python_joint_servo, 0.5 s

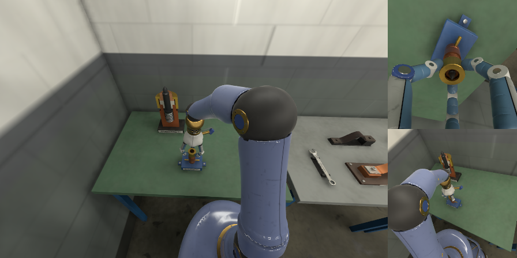R joints -17 21 8 112 1 47 -153, 433 181 117, -3 6 -100, -100 7 4, 34, tips 0 -25 146, 21 12 146, -22 13 146. Torso joints 550. Base. Camera 19 154 724, 68 3 -73, 4 -100 0
arm.servo_j([-0.291, 0.368, 0.142, 1.956, 0.024, 0.827, -2.665])
arm.gripper.move(0.034)
arm.move_thumb(0.000, -0.025, 0.146)
arm.move_index(0.021, 0.012, 0.146)
arm.move_middle(-0.022, 0.013, 0.146)
torso.move(0.550)
base.move(0.000, 0.000, 0.000)

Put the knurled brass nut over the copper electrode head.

arm.servo_j([-0.306, 0.370, 0.126, 1.961, 0.031, 0.819, -2.670])
arm.gripper.move(0.019)
arm.move_thumb(0.000, -0.011, 0.140)
arm.move_index(0.001, 0.001, 0.136)
arm.move_middle(-0.002, 0.002, 0.136)
